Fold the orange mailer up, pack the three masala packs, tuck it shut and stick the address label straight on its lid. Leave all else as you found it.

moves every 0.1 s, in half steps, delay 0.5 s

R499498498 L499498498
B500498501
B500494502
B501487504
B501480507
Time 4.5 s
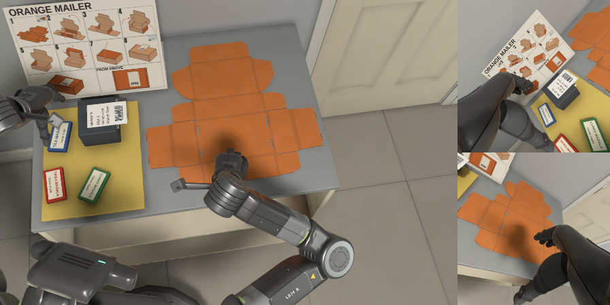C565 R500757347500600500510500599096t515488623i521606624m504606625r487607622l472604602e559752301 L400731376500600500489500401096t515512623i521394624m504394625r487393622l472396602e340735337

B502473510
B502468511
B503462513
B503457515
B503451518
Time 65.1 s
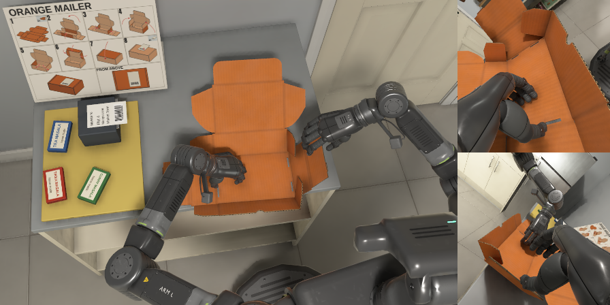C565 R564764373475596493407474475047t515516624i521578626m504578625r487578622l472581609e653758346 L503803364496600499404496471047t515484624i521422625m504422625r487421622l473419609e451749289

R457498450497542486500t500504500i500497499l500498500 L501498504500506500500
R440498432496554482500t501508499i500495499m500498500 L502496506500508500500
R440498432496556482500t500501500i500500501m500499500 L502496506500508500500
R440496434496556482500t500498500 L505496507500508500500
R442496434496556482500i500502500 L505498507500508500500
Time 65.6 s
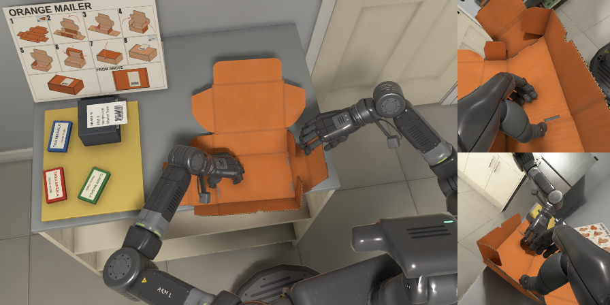C565 R563764373475597493407474475047t515516624i521578626m504578625r487578622l472581609e652758346 L502803363497600499405496471047t515484624i521422625m504422625r487421622l473419609e450749289

R442496434498556482500e395516521 L505496507500508500500
R440498434498556482500 L502496506500508500500
R441502436496556482500e370502517 L502496506500508500500
R444514439496554482500e387482521 L502496506502508499500
R463550456498538488500e447478519 L505496507500506500500
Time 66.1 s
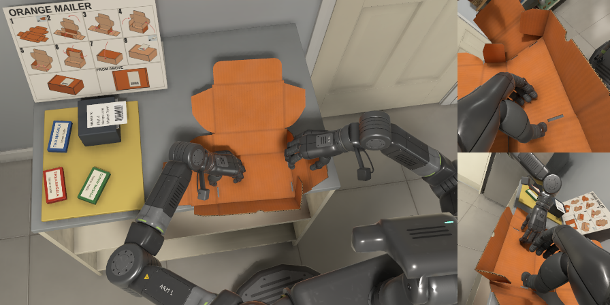C565 R551764359487599497402488515041t515520624i521575626m504576625r487577622l472579609e646760347 L502803365497600499403496476047t515484624i521422625m504422625r487421622l473419609e452749292

R483586476500520494500e504500501 L505496507501506502500
R499612492 L506498506501508502500
R503610497 L506500506500508500500
R502600499 L503516503
R501582502 L501532502500502500500
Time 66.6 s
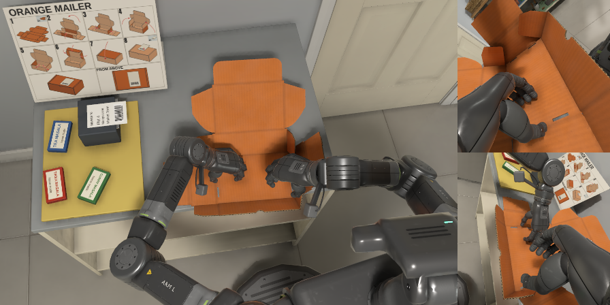C565 R538765344501600497418503557043t515518624i521576625m504576625r487577622l472579609e619761352 L503803367497600499402497482047t515484624i521422625m504422625r487421622l473419609e454749295

R499550522e522518479 L499528498
R498524543 L499526496
R496508561 Li500498501m499497501
R496506561
R497518550 Li500497502
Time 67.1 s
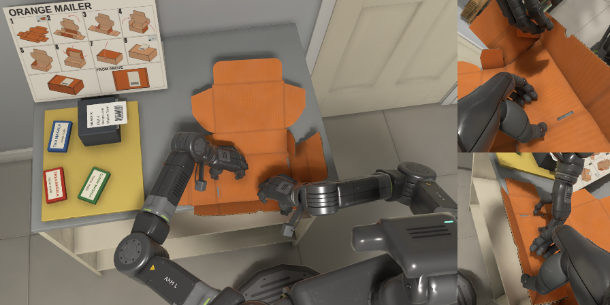C565 R535789341504600496423506564043t515518624i521576625m504576625r487577622l472579609e624766348 L504804369497600499401497488047t515484624i521422625m504422625r487421622l473419609e456750297

R499534539 Li500496502m500496502
R500548523 Lt500500501m500495502
R500552513t499501500 L495518498i500495502
R500536506 L492482496i500494501
Rt499502501 L492446496m500496501
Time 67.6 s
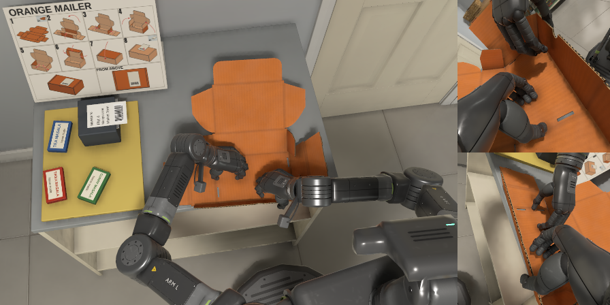C565 R535796350504600497423505564044t516517624i521576625m504576625r487577622l472579609e627767347 L504804369499600500401499488045t515485624i521424624m504424624r487421622l473419609e456750297

R504518501i500503501 L496442499i500498500m500499500
Ri500504502m500503502 L496466501t500500499i500502499m500502499
Ri500505502m500504502 Li500503499
Rt499503499i500506502m500505502
Rt498503499i500507502 Lm500501500
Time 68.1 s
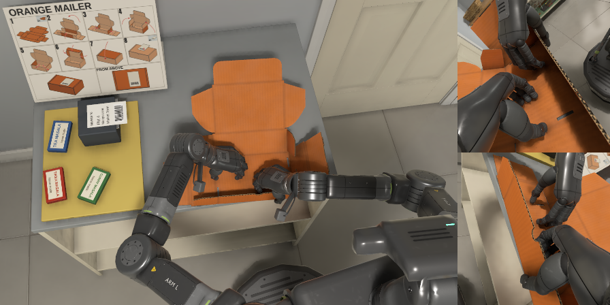C565 R534804355502600497423503564042t515516624i521573624m504574624r487577622l472579609e630768345 L503802368498600499401498488050t515485625i521420626m504420626r487421622l473419609e455749297

Ri500508502m500506502
Rt498503499 L501500504
R504518501i500509501m500506501 L500502506
Ri500510501
hold
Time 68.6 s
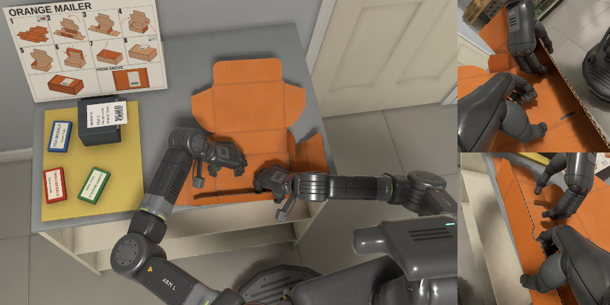C565 R534804355501600498423502564042t515517625i521572625m504574625r487577622l472579609e630769345 L503796368496600500401496488048t515485624i521422625m504421625r487421622l473419609e454747297

Ri500511501
Ri500512501
Rt498503500
Ri500513501 L483496500497490497500t500505500i500495500m500495500r500495500l500496500
Rm500504502 L446492498492470490500t500511500i500489500m500489500r500489500l500490499
Ri500513501 L413486495488452485500t500516500i500485500m500484500r500484500l500487498
Ri500514501 L395484493485444482500t500518500i500483500m500483500r500483500l500486496e458484441
Ri500514500 L394486495485444482500t501516500i500486500m500483500r500484500l500487494e462484446
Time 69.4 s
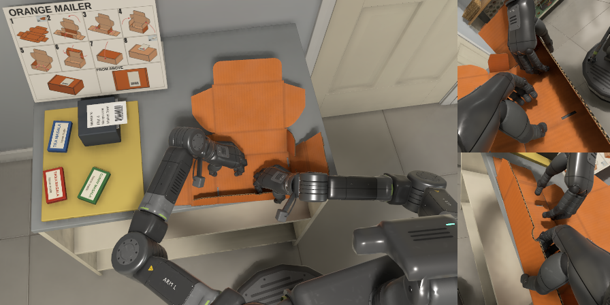C565 R534804355501600498423502564042t515517624i521573625m504577625r487577622l472579609e630769345 L503796369496600500401496488048t515485624i521422625m504422625r487421622l473419609e454747298

Ri500514500 L397494503487446481500t500514498i500489499m500486499r500489499l500490495e471488455
Rm500503501 L401504514488450483500t500508498i500493498r500492499
Rt498502499 L402512529491454486500
L414520544492456488500l499497498
Ri501507501m500502502 L434526560494460489500
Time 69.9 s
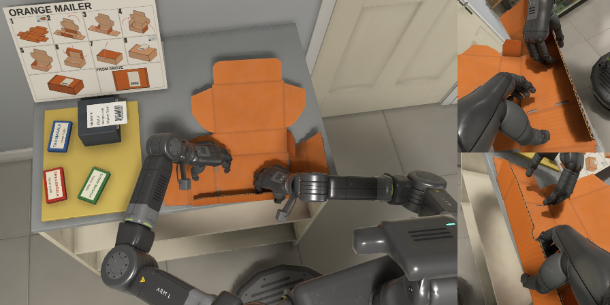C565 R534804355501600498423502564043t515518625i521575626m504577625r487577622l472579609e630768345 L487793367508599493409504459085t515503624i521403625m504403626r487402622l472403606e447745287

Rt500504500i500502501m500501501r500496500l501497500 L461526575495462491500l500499499
Rt500508499i500497500m500499500 L487526589496466495500
Rt501510499i500496500m500498500 L520522584497474497500
Rt500509499 L559512559500484500500l499497498
Rt500508499 L573506519e501510491
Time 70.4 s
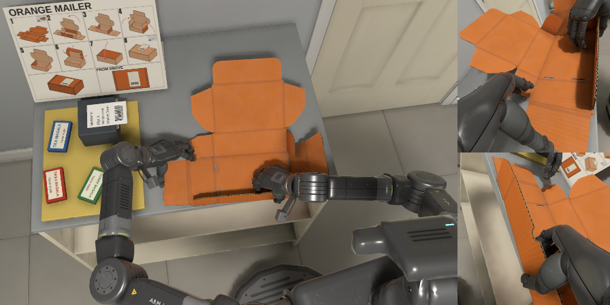C565 R534804355501600498423502564046t515518624i521580625m504577625r487577622l472579609e630769345 L466795371523597490431509428096t515514622i521397625m504392625r487392621l472395602e446745285

Rt499506499i500498500 L558500473501498502500
Rt499505499i500499500m500501500 L530500441
Rt499503500 L522502424i501496498
Ri500500501 L532508423
L545508431
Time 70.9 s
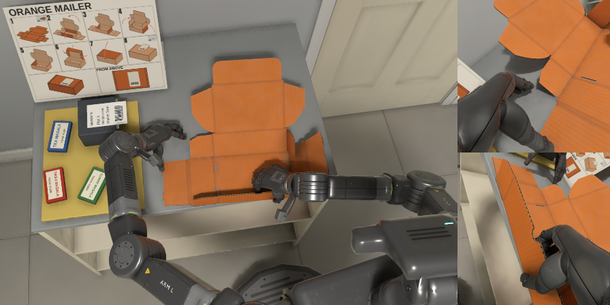C565 R533804356501600498423502564043t516519624i521578625m504575625r487573622l473576609e630769345 L465801388531595494452510413096t515514622i521397625m504392625r487392621l473397603e454747298

L556496450i502497498
L568496463i502495498
Rt499503499 L549482476494494496500i502495497
Rt499502500i500501500m500501500 L499460490485480486500i502494497
L461438503476466481500i502494496e479464495
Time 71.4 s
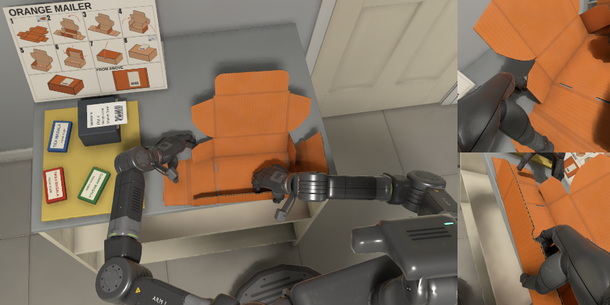C565 R533804356501600498423502564044t516518624i521578625m504575625r487573622l473576609e630768344 L474801376530595495453510412096t515514622i520395624m504392625r487392621l472397603e447748283

Rt499503500 L455428516472458476500i501492496
Rt499504499i500499500 L482426528474458475500i500495497
L515424541478456474500i499500501
Rt499504499 L532436542482464479500i499503502
Rt499506499m500500501 L527464527489478487500i499504502
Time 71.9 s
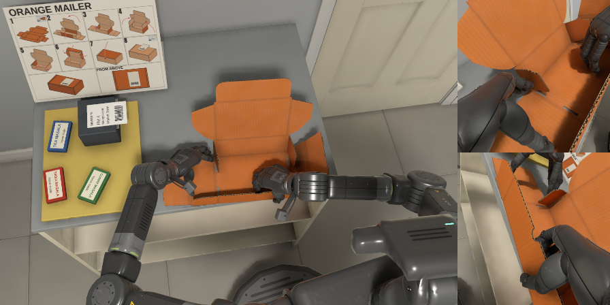C565 R533804356501600498423502564044t517518624i521579625m504576625r487573622l473576609e630768344 L485797368533594493458508410096t515514622i521396625m504392625r487392621l472397603e443747275

Rt499507499i500498500m500499500
Rt499508499
hold
Lt500502499i500498499m500498499r500497499l499494496
L512506504496500499500t500503498m500497498r500497498
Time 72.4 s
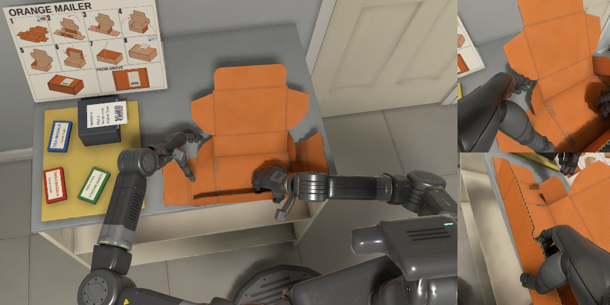C565 R533804356501600498423502564044t517518624i521579625m504576624r487573622l473576609e630769345 L483780374555583491491495401096t515514622i521390622m504392625r487392621l472397603e441740278

L525514504491498499500l499494496
L534520507489496500500i500499499m500499499
L534522505490496501500
L531522504492496501500
L525524499
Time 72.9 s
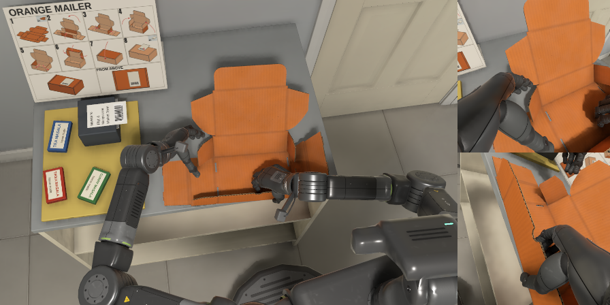C565 R533804356501600498423502564043t517519624i521579624m504576624r487573622l473576609e630769345 L484778375557582491495493400096t515514622i521391623m504391624r487391620l472395602e441740279

L525518493
L531506487
L531500478
L524500472
L515504465r501501501
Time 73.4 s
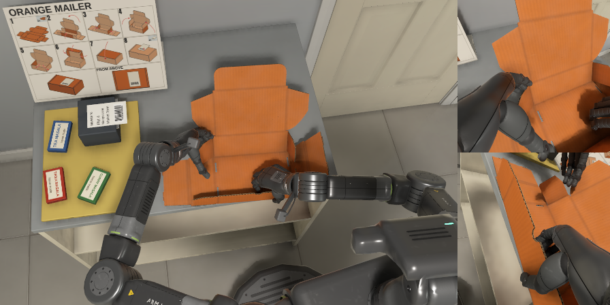C565 R533804356501600498423502564043t517519624i521579624m504576624r487573622l473576609e630769345 L491783376558581486498485401096t515517620i521390622m504389623r487389619l472392600e443742282

L512508462
L510512462e487492471
L509516465r502504502
L510520473506496500500
L512524485515488501500
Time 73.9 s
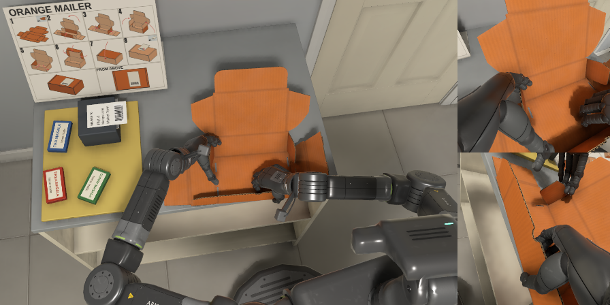C565 R533804356501600498423502564043t517519624i521579624m504576624r487573622l473576609e630769345 L496785371557581487498485401096t515517620i521390622m504389623r486387618l472392600e443743280

L512526492522482501500m497500500r503505502
L513526493523482500500r503505501l500499499
L511528496m497499500r502505501l500501501
Rt499505500 L506530500t500495501i500502500m498500500r501507502l500504503
L503526503t500491502i500504501m498501500
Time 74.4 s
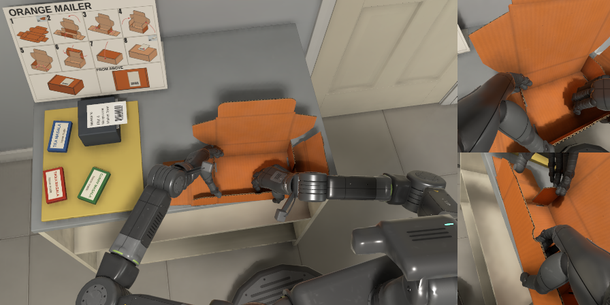C565 R533804356501600498423502564043t517519624i521579624m504576624r487573622l473576609e630769345 L498788364557582492500489401096t515517620i521390622m506390623r486387619l472392600e440742273

Lt500491503
Ri500497501m500499501r500499500l500499500 Lt499492503i500503502m496502501r502505502
Rt499503499i500498501 Lt499492502i500503501
Rt498502500 Lm495503501
R505502496t498501499 Lt500494501i499500500r502506502l500501501
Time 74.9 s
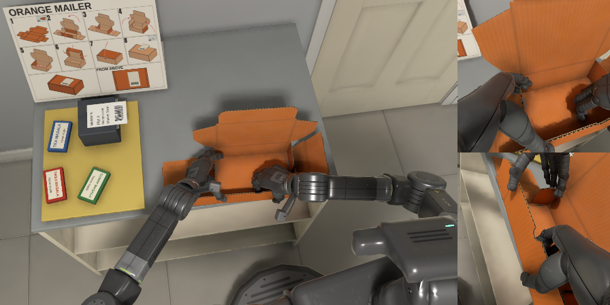C565 R533804356501600498423502564043t517520624i521580624m504576624r487573622l473576609e630769345 L500792363557582509510504401096t516515620i521391622m508390623r486389619l472394601e440744265

R506470492t498499500m500501501r500502500l500502500 Lt499498501i500498500m495503502
R502432489t499497500r500505500l500504500e479478524 Lt499501500i500497500m495502502
R500392487t500495500m500502500r500506500l500505500e470464536 Lt498501499i500497499m495502501
R505382490499494498500t500496500 Lt499500500
R520388497501480502500 Lt499501500i500498499
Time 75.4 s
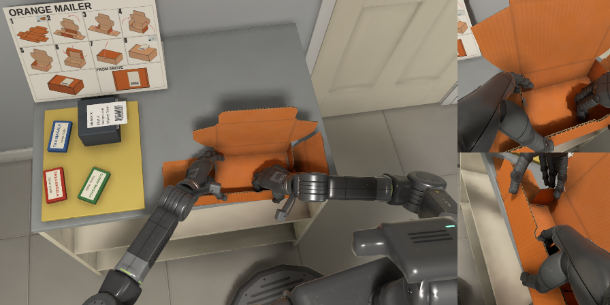C565 R533804356501600498423502564042t517520624i521579625m504576625r487573622l473575609e630769345 L500792363557582509510505401096t516511622i521396623m509389622r486389620l472396602e440745265

R534406505501464504500 Lt499501500m495501501
R547428513502448506500
R554446519500440506500
R554454521501438508500
R559456522501440510500 Lt499500500
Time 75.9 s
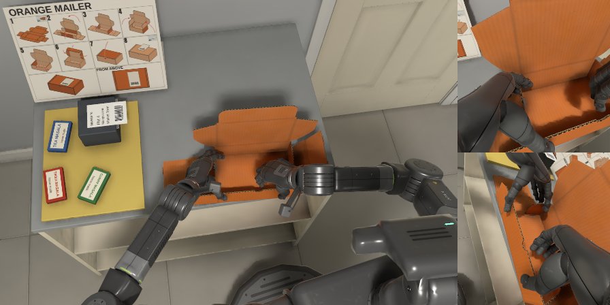C565 R535784353503600497422504562046t515516624i521578625m504577625r487578622l473580610e626763350 L500792363557582510510505401096t516514621i521393623m509389622r485390620l472398604e440745265

R568458523503440514500
R586468527501450521500
R606486528501470532500 Li500499500
R623508528498488543500 Lt499500500
R628526526497496550500
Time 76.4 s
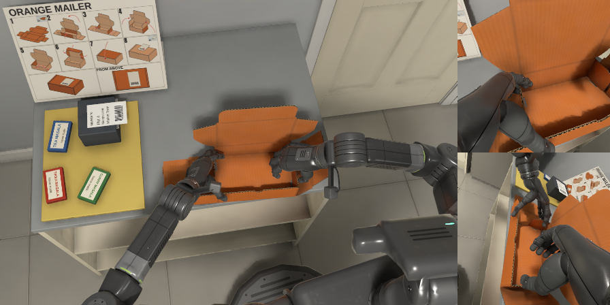C565 R545769356499600500403499523047t515516624i521578625m504578625r487579622l473580610e640752355 L500792363557582510510505401096t516516621i521392623m509388622r485390620l472398604e440745265

R618542526495500553500
R599560528496502554500
R573578527496502554500
R536602523496502554500
R504608516497502550500
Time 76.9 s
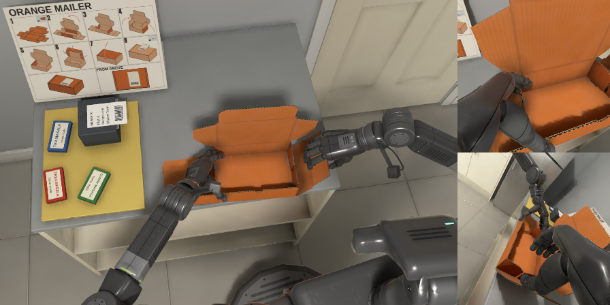C565 R570765362470596498405470494047t515516624i521578625m504578625r487579622l473580610e676745337 L500792363556582510510505401096t516516621i522391623m509388623r485390620l472398604e440745265

R489576506498502530500
hold
R498506501500500500500
hold
Rt500499500i500501500m500501500l500501500
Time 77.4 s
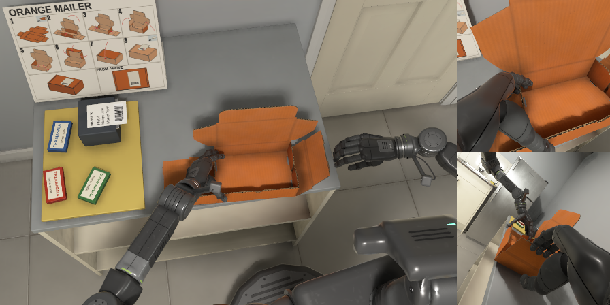C565 R584783368432573496427432496047t515516624i521578625m504578625r487579622l473580610e682757315 L500792363556582510510505401096t515516621i522391623m509388623r485390620l472398604e440745265

R483496506502500499500t500497500i500503500m500503500r500502500l500503500
R460486512506500500500 L500516500
R442476516512500498500
R438470518517500494500
R440468522519500489500 L500518500
R443468525524502485500e487484552
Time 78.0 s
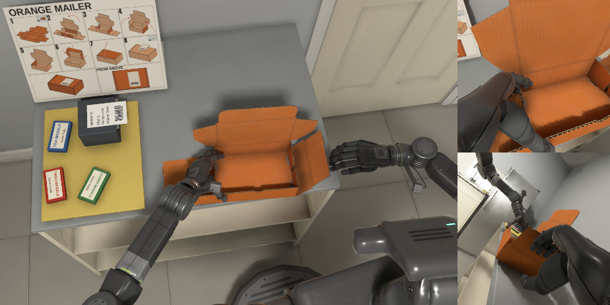C565 R583787368428569497431428496047t515516624i521578625m504578625r487579622l473580610e679762313 L500792363556582510510505401096t515516621i522391623m509388623r485390620l472398604e440745265

R446474526526504484500e487480552 L500520500
R450480526528504484500
R454490525529506479500 L499520498
R457498522530508477500
R453514517530510477500
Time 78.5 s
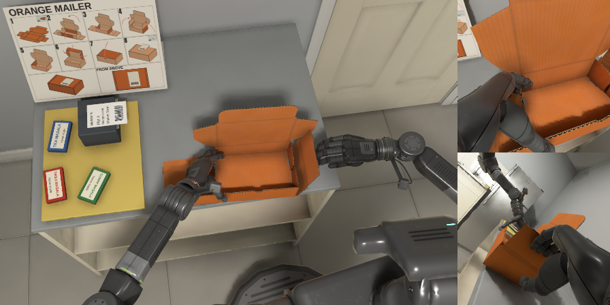C565 R571782371431572504428431489052t515513624i521580625m504580625r487580622l473583610e674763320 L500792363556582510510505401096t516517621i522391623m509388623r485390620l472398604e440745265

R443528514529510481500
R441546508522510479500
R448560502515512476500i501502500
R463562498508516469500i501503501
R477554495505518466500
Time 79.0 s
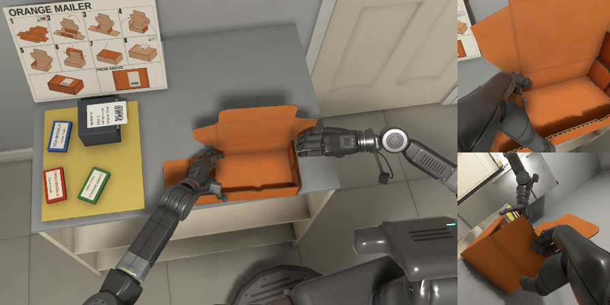C565 R560778377443579524418448477052t515513624i521579625m504580625r487580622l473583610e670758332 L500792364556582510510506401096t516517621i522391623m510388622r485390620l472398604e440745265

R488542496502520463500
R495534498502520463500
R498526501502518463500
R501524502502516465500i501498500
R503524503502516465500
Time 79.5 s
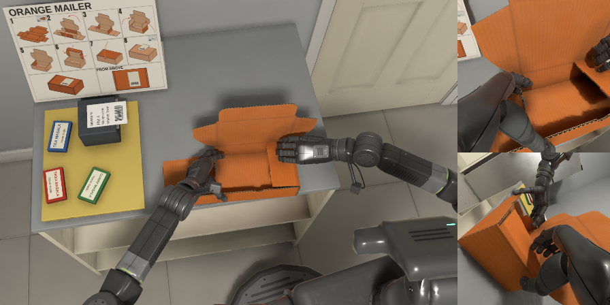C565 R549788378462583542408468478052t515513624i521580625m504580625r487580622l473583610e660763337 L500792363556582510510506401096t516517621i522391623m510387622r485391620l472398604e440745265

R506524504502516465500i500497499
R506516506501512474500i500497499
R504508505501506485500
Ri500498500
hold
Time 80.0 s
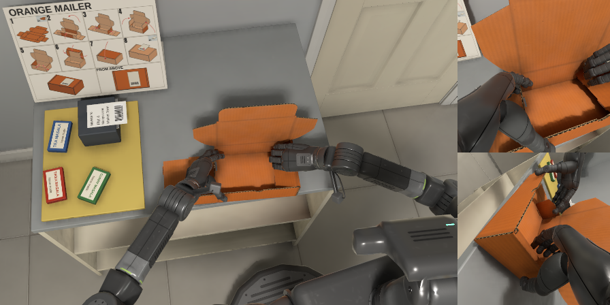C565 R548797377494588547400497493054t515513624i521583626m504580625r487580622l473583610e648769338 L500792363556582510510506401096t516517621i522391623m510387622r485390620l472398604e440745265

hold
Ri499498500
Rt500504500i499499500m500496500r500496500l500498500
Rt500505500i499500500m500495500r500495500l500497500
R501502504498500501500t500505500m500495500r500495500l500497500
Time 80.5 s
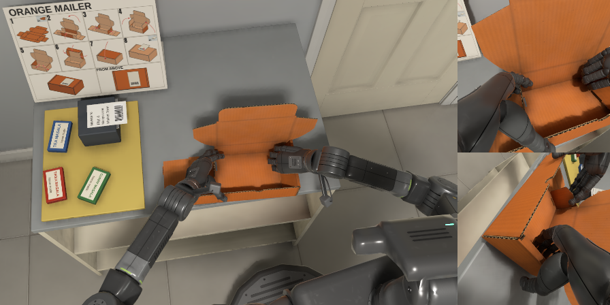C565 R550800378513587548401515501052t515513624i522580625m504580625r487580622l473583610e641770341 L500792363557582510510506401096t517517621i522391623m510387622r485390620l472398604e440745265

Rt500504500m500495500r500494500l500497500
R501502504499498503500t500504500m500500499r500494500l500497500
R501502504t500504500i501500500m500501500r500494500l500497500
Rt500504500m500501500r500494500l500497500
R501502504t500504500r500499499l500497500
R503502503501498502500l500496500 L501516497
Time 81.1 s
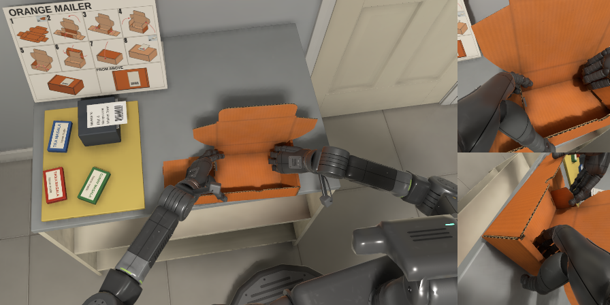C565 R550800378513587548401514501047t515517624i521581625m504577625r487576622l473580610e641770341 L500792363557582510510506401096t516517621i522391623m510387622r485390620l472398604e440745265

R506502504499496509500t500504500 L501508497
R508500504498494513500l500496500 L501500497
R508500504499492515500t500503500r500500501l500496500 L501494497
R509500501500492517500t500503500r500500501l500496500 L501490497i499499499
R509498501500490519500t500503500r500501500l500495500 L501492497
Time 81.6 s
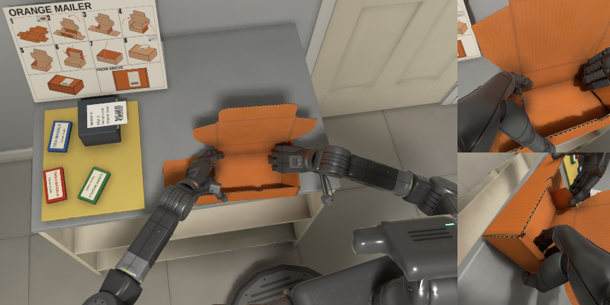C565 R550800378511587547401513499041t515523624i521581625m504577625r487570622l473576610e641769340 L500792363557582510510506401096t516517621i522391623m510387622r485390620l472398604e440745265

R510498499500490519500t500503500r500500499l500495500 L501494497
R510500499500490519500t500503500l500494500
R509500501500490519500t500503500l500494500
R509500501503490520500t500499500r500502500l500497500
R509500501503488520500t501512496i499492500m500495499r500501500l500513500
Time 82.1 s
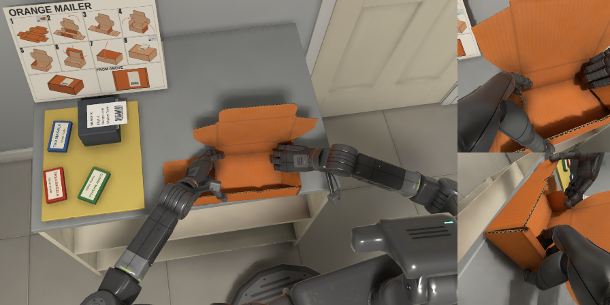C565 R550800379500588547400504494037t515527624i521581625m504578626r487571622l472570610e647769338 L500791363557582508509503400096t515517621i522391623m508388623r484391621l472398604e440744265

R508500499501488521500t502524491i499485499m500492498
R506500500500490517500t503530487i499481497m500490497r500497500
R504498499500494511500t503524489m500492497
Rt502519492i500488497m500491498r501496499l500499500
Ri500491498r501496499l500500499
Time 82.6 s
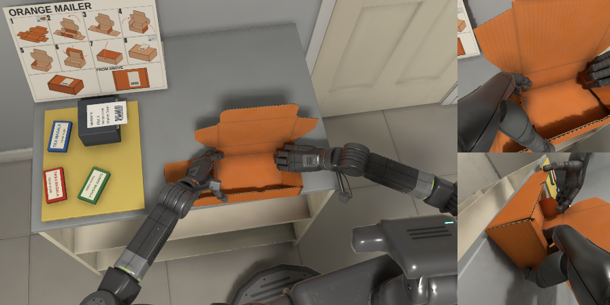C565 R552800379480586547402486485035t516530624i521581625m504578626r487573621l472563610e658766335 L500791363557582507510502400096t516517621i521390622m508389623r484392621l472398604e440744265

Rt502520491
Rt503522490i500493499m500496500r500498500l500499500
R499496498r500498500l500498500
R499496498500496506500t503522489m500495499
R499496498501496508500t502523489i500493498r500498500l500498500
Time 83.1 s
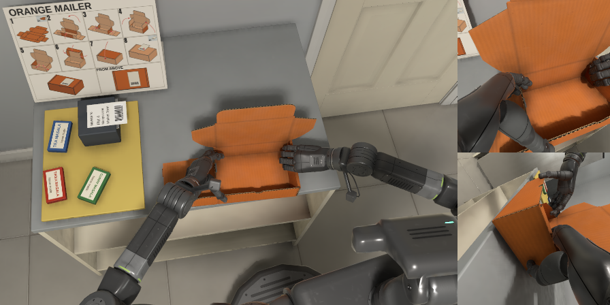C565 R553801379471584546405478480009t516543620i520567623m504567623r487570621l472576610e661764334 L500791363557582507510502400096t515517621i521390622m507390623r484393621l472398604e440744265

R501494496500494511500
R501494496500492511500r500498500l500498500
R501494497500492511500
R501494497500492513500t503525488r500498500l500498500
hold
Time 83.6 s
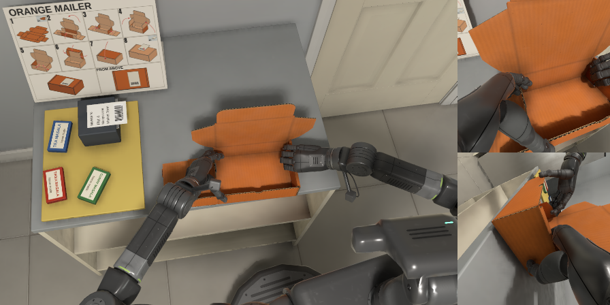C565 R552801379472584546404478480005t516544621i521563623m504564623r488566620l473574609e660764334 L500791363557582507510502401096t516517621i521390622m507390623r484393621l472398604e440744265

hold
Rt503527486i500495499r500497499l500498500
hold
hold
R497496492505498502500
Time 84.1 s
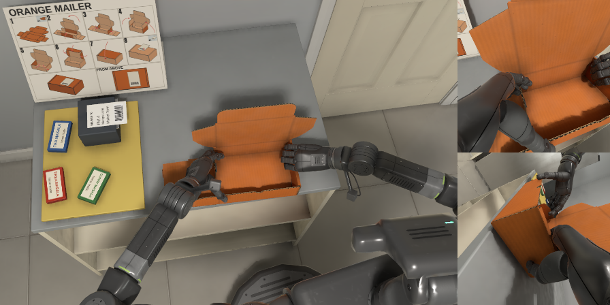C565 R553800380467583545406475479006t515542622i521563623m504563623r488565621l473571609e662763335 L500791363557582507510502401096t516517621i521390622m507390623r484393621l472398604e440744265

R497500492510500499500m501498500l500498500
R497502491511502496500
R495502493513504495500t502525487m500497499r500497499
R495504493514506493500t502526487i500493498m500495498
R496508495514506493500
R499510496514506491500
R499514498514508491500
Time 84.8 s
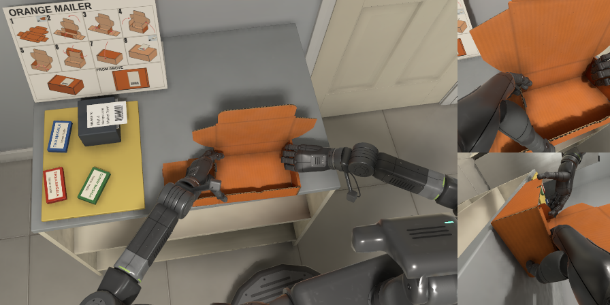C565 R553801380469582548405476479005t516543622i521563623m504563624r488564621l473569609e662764334 L500791363557582508510502401096t515517621i521390622m507390623r484393621l472398604e440744265

R499520496513508489500t501524488m500494498r500495498l500498500
R499526496513508489500
R499526498t503525486i499490497r500497499
R502526499508504493500l500498500
hold
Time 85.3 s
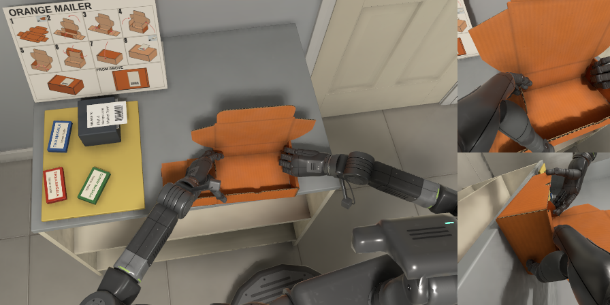C565 R552801379478578558403486482004t516545622i521563623m504564624r488565621l472568609e658770329 L500791363557582507510502400096t514517621i521390622m507389623r484393621l472398604e440744265

hold
Rl501497500
hold
hold
R499524498 L501488502t501500500m498500500r503501500l500498499
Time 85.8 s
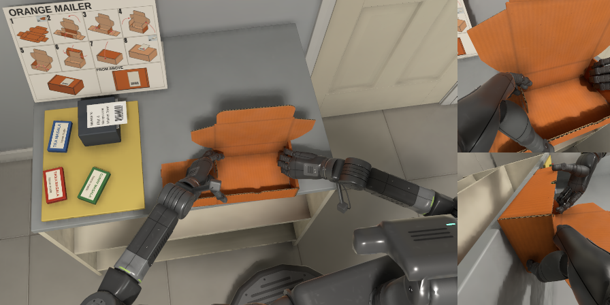C565 R552801379483577562402490486004t516545622i521563623m504564624r487565621l472567609e656772328 L500791362557582507510502400096t514517621i521390622m507389623r484393621l472398604e440744265

R497522497508502493500 L501478502t501501499i500498499m498499499r502498499l500495497
R494522496507504491500 L499470503t501503498i500497498m498497498r502495497l501495497
R494520494507504491500l500499499 L496470501t500503498i500497498m498497498r502492496l500493495
R496520495 L489464493501502504500r503493497l500494495
R499522498508504493500 L479462484503504509500r503494497l500496497
R501524497l501498500 L465474472506506517500r502498499l500496497
R501526497508504493500 L456490465506506521500r501500500
R501528497508506493500 L450500461506506523500r500501501
